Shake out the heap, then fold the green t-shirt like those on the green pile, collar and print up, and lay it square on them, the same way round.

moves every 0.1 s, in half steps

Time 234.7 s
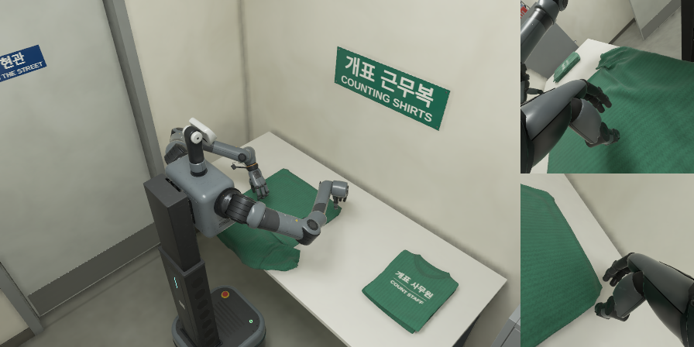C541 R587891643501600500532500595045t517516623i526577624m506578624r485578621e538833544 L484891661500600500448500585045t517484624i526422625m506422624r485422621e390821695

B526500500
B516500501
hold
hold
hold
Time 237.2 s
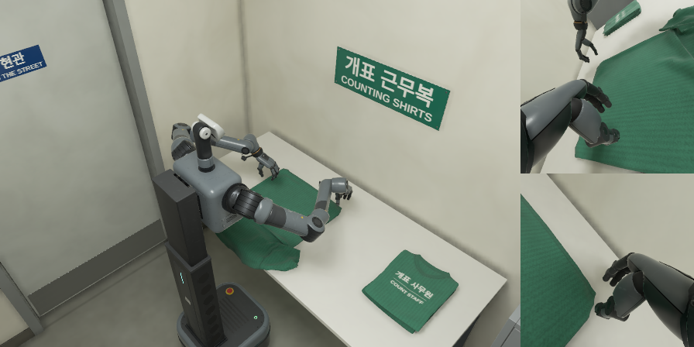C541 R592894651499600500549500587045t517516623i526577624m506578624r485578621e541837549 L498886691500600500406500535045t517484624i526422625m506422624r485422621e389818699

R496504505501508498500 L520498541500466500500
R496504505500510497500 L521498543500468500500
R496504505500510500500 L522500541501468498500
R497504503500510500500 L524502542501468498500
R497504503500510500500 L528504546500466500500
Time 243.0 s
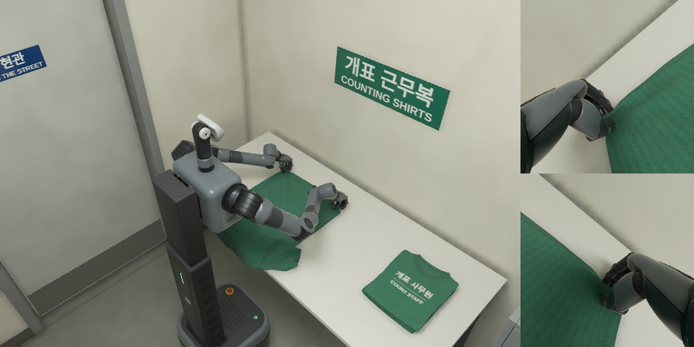C541 R589910655500600500575500566015t517534622i525564624m506567624r486563621e532847558 L525912731500600500425500434015t517466622i525436624m506434625r486438621e423842687

Ri499492498m500495499 Lt500496499i500504499m500502499
R502504501t501508497r500498500 L498506499t501491498i500506498m500503499r500503500
Rt501503500i500497500r500498500 Lt501493499i500504499
R502504501t500500501i500499500m500499500 Lt501497500
Rt500498501r500498500 Lt500501500r500502500
R500506500t500497501r500498500 L499506502t500502501i500500501
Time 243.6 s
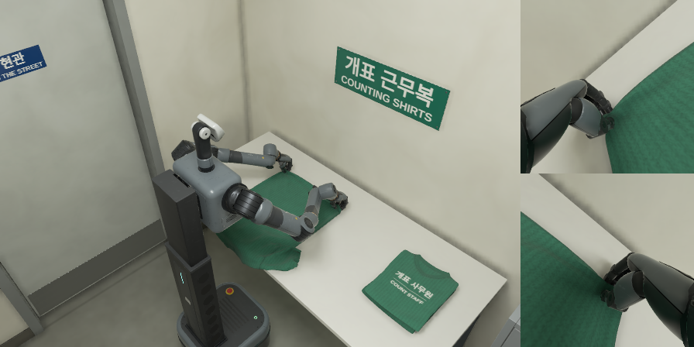C541 R589911655500600501575499566004t517541621i525560624m506563624r486559621e532847558 L525913731500600500425500434006t518461621i525440624m506437624r486441621e423842687

Rt500496501i500500501 Lt500504501
Rt500495502i500501501m500500501 Li500499501m500500501
Rt500497501 Lt500502501i500499500r500501500
Rt500502500i500498499m500498500r500499500 L500508500t500497500i500502499m500502500
Rt500506499i500495499m500497499 Lt500494499i500504499m500503499
Rt501513496i499492497m500495498 Lt501487495i499508497m500505498
R500506500t502519492i499488495m500494497r500499500 L500506503t502481492i499512496m500507498r500501500
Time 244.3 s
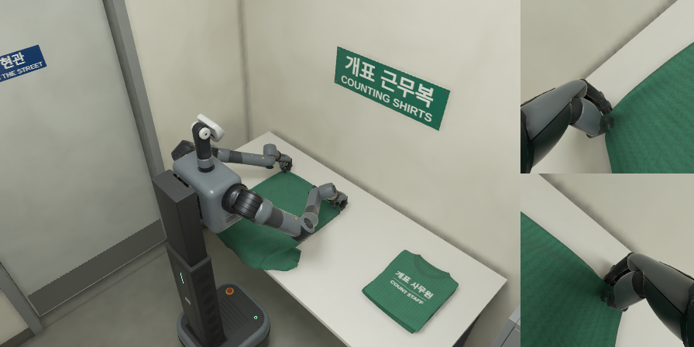C541 R589911655500600501575499566003t517541622i525559624m506562624r486558621e532847558 L525913731500600500425500434003t517460622i525441624m506439624r487443621e423842687

Rt503521490i499486494m500493497 Lt503479490i499513494m500507497
Rt503521490m500493497r500499500
L500506500t503479490i499514494m500506497r500502500
Rr500499500
Li499515495
Rt503521490
hold
Ri499485494 Lt503479490m500507498
Lt503478490i499515494
Rm500492497
Li499516494m500507497r500501500
hold
R503504503r500499500 L502502504501500498500
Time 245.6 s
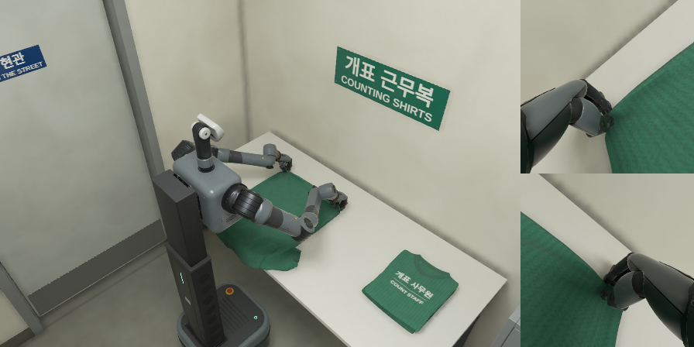C541 R589911655500600501575499566001t517543621i525559624m506561624r487556621e532847558 L525913731501600500425501434000t517458621i525441624m506442624r487446621e423842687

R506500502501500498500 L503496505t503477490
R509494505502500494500 L506488508504500495500t503477489r500501500
R512490508505500491500 L508480509505500494500i499517493
R513490509508500491500 L509482511507498492500t503477489m500508497
R516492512508502491500 L512486513508500491500
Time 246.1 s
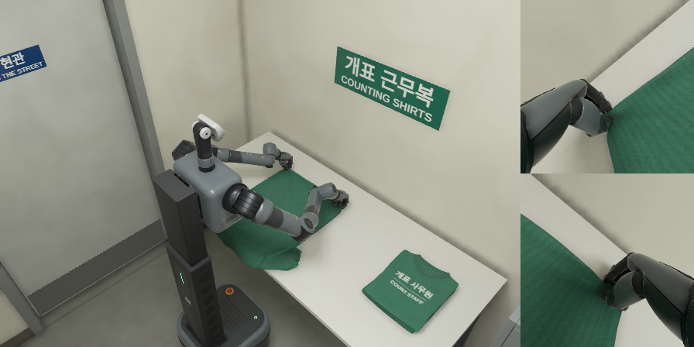C541 R591909657505600504575493566001t517543621i525559624m506560624r487556621e532847558 L527909733505600504425506434000t517458622i525441625m506442624r487447621e422842687

R518496513508502491500 L514494515509500489500
R519500514509500489500 L517500517509500489500
R522502514509500489500 L517502517509500489500
R521502516509500489500 L520500517509500489500
R520502517509500489500 L520502517508500491500
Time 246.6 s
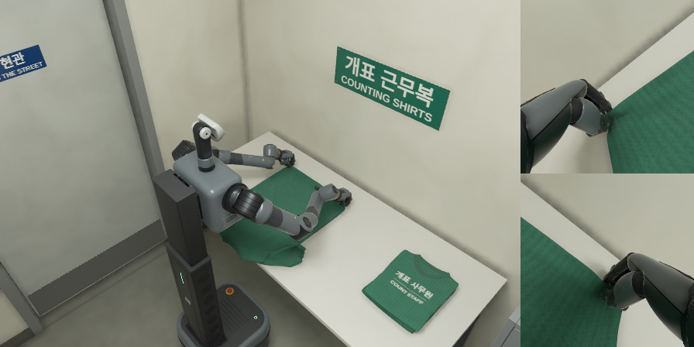C541 R597909661514598512574482564000t517543621i525559624m506560624r487556621e530848562 L531909738514598512426518435000t517458622i525441625m506442624r487447621e425844685

R522504517509500489500 L521502519509500489500
R524504521509500489500 L520504520509500489500
R525504520508500491500 L520506520509500489500
R523506520508500491500 L523506520508500491500
R520506517508500491500i499484494 L520506517507500492500
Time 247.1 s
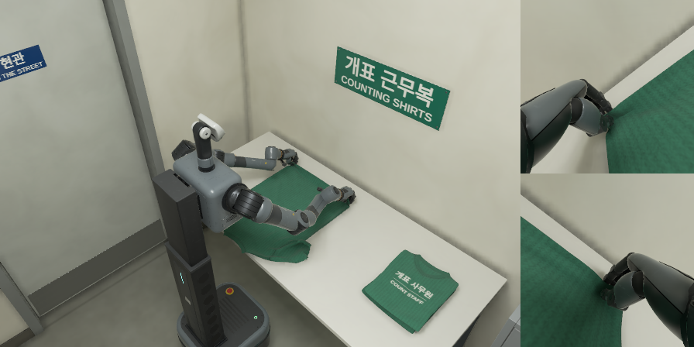C541 R603909667522596519572470563000t517543621i525559624m506560624r487556621e527848570 L537910743522596519428530437000t517457622i525441625m506442624r487447621e432845680

R515506513505500494500t503521490 L515504513505500494500
R510506506502500494500 L509504508504500495500
R505504504 L505502504r500501500
Rr500499500
hold
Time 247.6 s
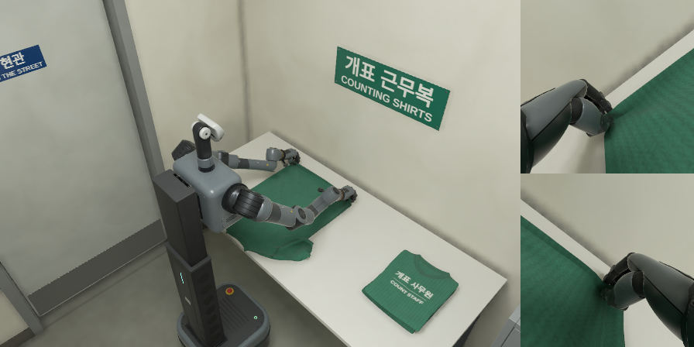C541 R606910669526594522571466562000t517543621i525560624m506560624r487556621e526847575 L540910745526594522429534438000t517457622i525441625m506442624r487447621e437845677

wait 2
Rt503519491i499485494m500493497 Lt503479491i499516494m500507497r500499500
Rt501508497i499491497m500495499r500502500 Lt501490496i499510497m500504498r500497500
Rt500493501i500500499m500501500r499507500 Lt500507501i500500499m500497500r499493499
Rt500488502i500503500m500503500r499507499 Lt500512502i500497500m500495500r499493499
Rt500486503i500504501 Lt500512502i500495500m500495500r499492500
Rt500486503m500502501 Lt499509501
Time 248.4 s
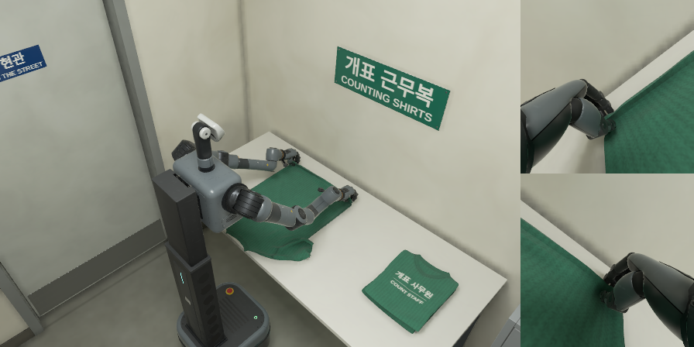C541 R606910669526594522571466562006t517539621i525561624m506562624r486561621e526847575 L540910746526594522429534438010t517465623i525439624m506439624r486441620e437845677

Rt499486503 Lt500503500i500499500m500499500
Rt499486503
Rt499482503i500503500m500503500r500504500 Lt500503500i500497500m500496500r500496500
Rt499482502
R500512494499500502500t499481502 Lm500497500
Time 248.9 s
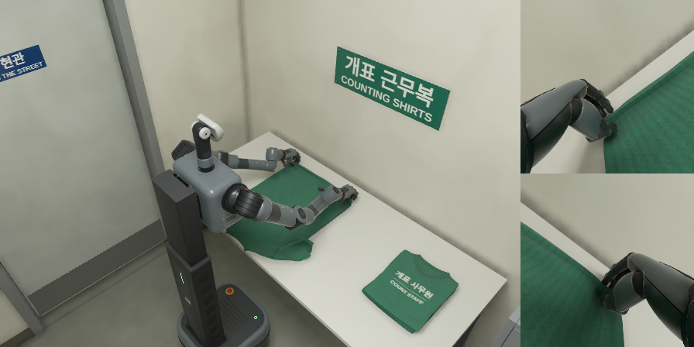C541 R606909670526594522571465562018t517531623i525565625m506566625r486565620e526847575 L539910746526594522429534438021t517472623i525435625m506434624r486434621e437845677

R500514494
Rt499484502
Rt499484501
Rt499481501i500503500m500503500r500503500 Lt500505500i500497500m500498500r500497500
hold
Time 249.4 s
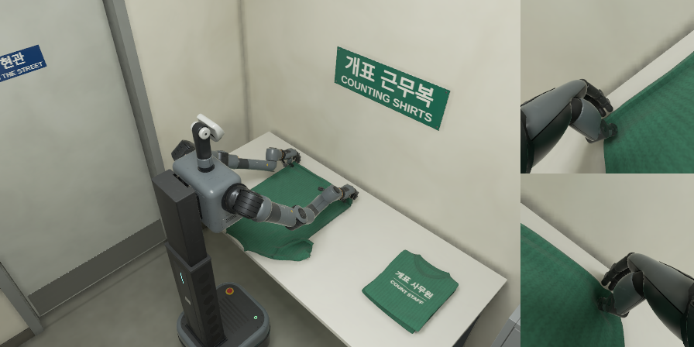C541 R606908670526594522571466562026t517525623i525568625m506568625r486568621e526847574 L539910745526594522429534438026t517474623i525432625m506432624r486432621e437845677

Rt500482501 Lt500505500m500498500
hold
R501510493 L502496501
R499496492500498500500 L502480501502502501500
R498476490500496500500t499484501i500503500m500503500r500503500 L498462499502506501500t500503500i500497500m500497500r500498500
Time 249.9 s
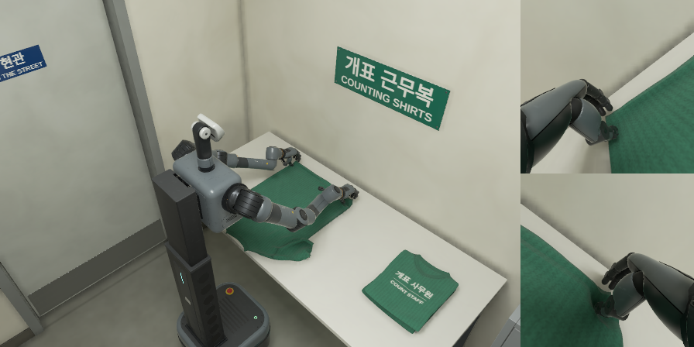C541 R606907669525594522570466563039t517514624i526569625m506569625r485569621e527847572 L540907746525594523428534439031t517478623i526431625m506431624r485430621e435845678

R496458489502492501500t499489500 L495448493500510500500t500501500
R494450489500490503500t499498500i500505500m500505500r500505500 L491446486500516500500t500503500i500495500m500495500r500495500e448472547
R492460485497490503500t500509500 L486452482499524504500e451458553
R496470483495490503500t500509500i500505500m500505500r500505500 L484460475498530509500t500504500i500495500m500495500r500495500e455446554
R501478477493490505500e533470465 L485466468496534507500
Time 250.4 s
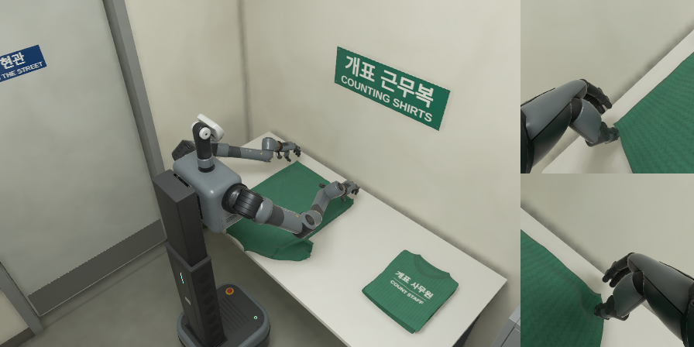C541 R604898665522595522566469569045t516513624i526575625m506575625r485575621e534845561 L537896741526595518418532452040t517481623i526425625m506425624r485425621e422837691

R505478473495490506500 L486468461496534507500t500503500
R506482468493490508500 L485470457496534507500r500499500
R509484468495490506500 L484474451496534507500r500499500
R512486468495490506500 L483478450498534509500
R513490467495490506500 L484482449496534510500
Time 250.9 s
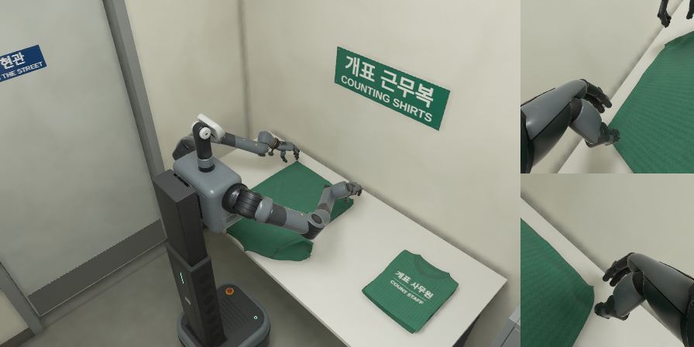C541 R606893656514597518560477577045t516516624i526577625m506577625r485577621e541836552 L532889727523597507404524482045t517484623i526423625m506423624r485422621e415820700

R512490468493490505500 L485484447495534509500
R512492471493490505500 L485486447496534507500
R511496472495490506500 L485490450498532509500
R510498474495492506500 L486494453499532507500
R509498478495494503500 L485496450500534506500
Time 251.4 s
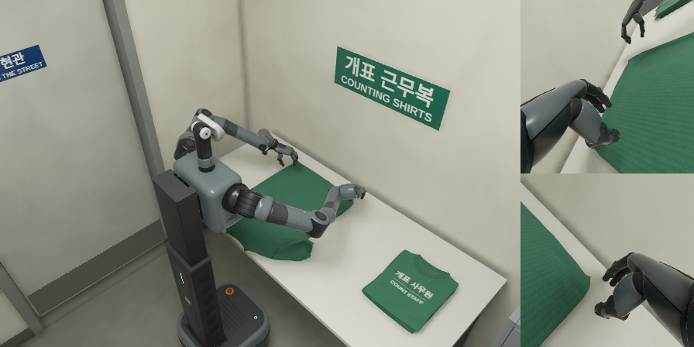C541 R609892649509599514554484582045t516516624i526577625m506577625r485577621e545829548 L527887714517599499402517512045t517484623i526423625m506423624r485422621e419801704

R507498480495494503500 L488498447503534505500
R507498480495492503500 L488498447503534505500
R507498480496492502500 L488500447503534505500
R509500478496494502500 L488500447502534504500
R509500481495494503500 L487500446502534504500
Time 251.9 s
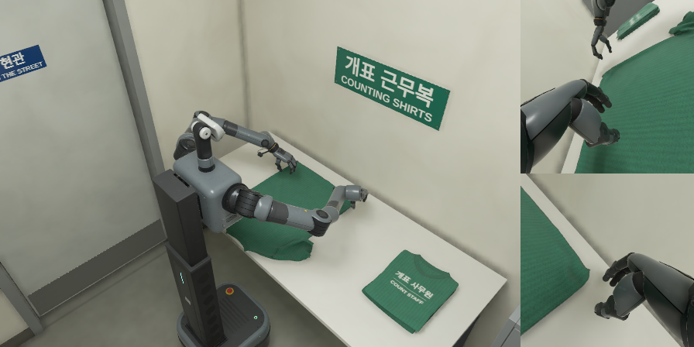C541 R611892643506599510549488586045t516516624i526577625m506577625r485577621e547825546 L523887699512599498410512542045t517484623i526423625m506423624r485422621e416804704

R509500481495494503500e508480499 L487500446503534505500e507504495
R509498481496494502500 L488504444503534505500e510502498
R509500481496494502500 L489504443503534505500e515504498
R507500483496492505500 L488504441502532507500
R507498483496492505500 L488504441502532504500
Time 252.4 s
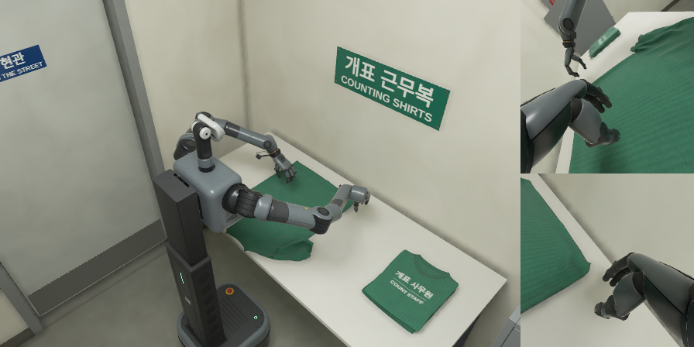C541 R613892638503600506544493590045t516516624i526577625m506577625r485577621e549821546 L519888684507600498427506568045t517484623i526423625m506423624r485422621e419805703

R507498483496494502500 L489506440502534504500
R507500483496494502500 L489508440503534505500
R509500484495494503500 L489508440503534505500
R509500487495494503500 L488510438503534505500e528506493
R508500488496494502500 L489510440502532504500e528502493
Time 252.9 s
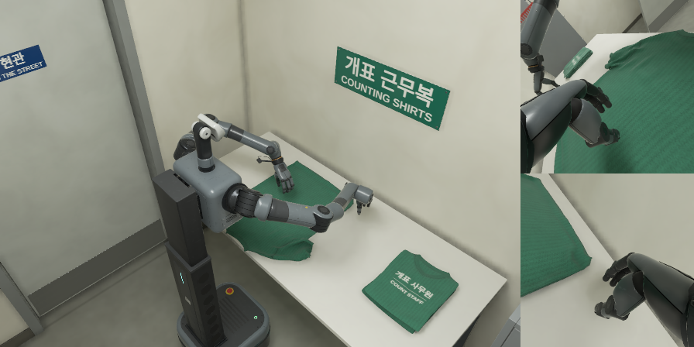C541 R615892634501600502539498592045t516516624i526577625m506577625r485577621e549820547 L516890669502600499450502586045t517484623i526423625m506423624r485422621e425808702

R506498490496494502500 L491510447502528504500
R504500493497494503500 L493508457502522504500
R504500495499496502500 L494506468502516501500
R501500496 L496504480502510501500
hold
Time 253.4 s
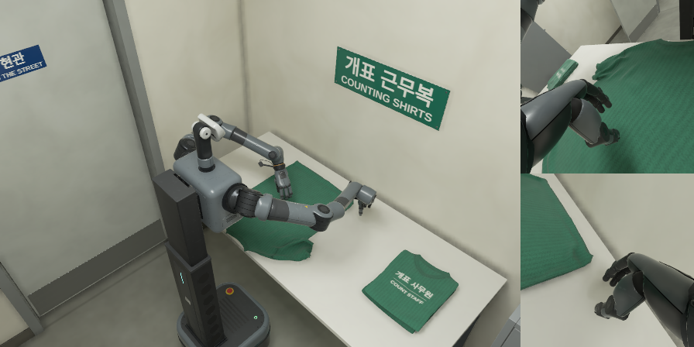C541 R616892632499600500535500594045t516516624i526577625m506577625r485577621e549820548 L514892659500600501467499594045t517484623i526423625m506423624r485422621e430809700

hold
R501500498
hold
hold
B500500503
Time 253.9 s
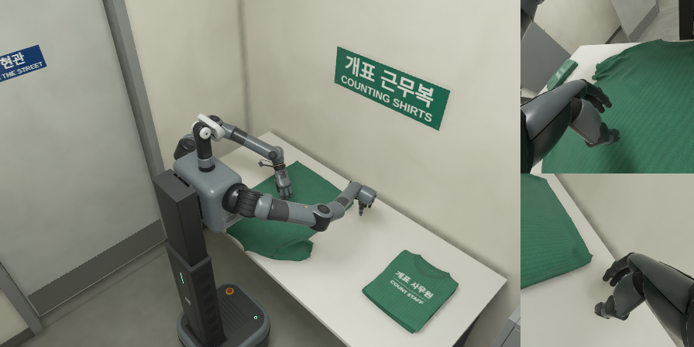C541 R617892632499600500536500593045t516516624i526577625m506577625r485577621e549820548 L514892659500600501467499594045t517484623i526423625m506423624r485422621e430809700

B500500511
B500500523
R497500503 B500500537
L497500503 B500500548
R497500506 B500500557
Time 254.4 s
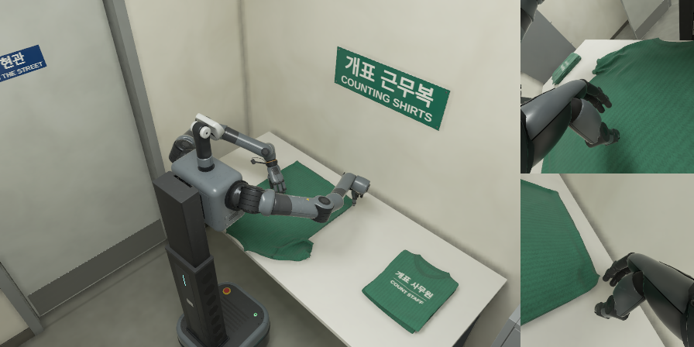C541 R609892654499600500524500597045t516516624i526577625m506577625r485577621e551820560 L504892669499600501456499590045t517484623i526423625m506423624r485422621e418809700

R498498504 L496500501 B500500564
R498498501 B500500571
R497498500 B500500576
B500500579
R498500501 L498500501 B500500580
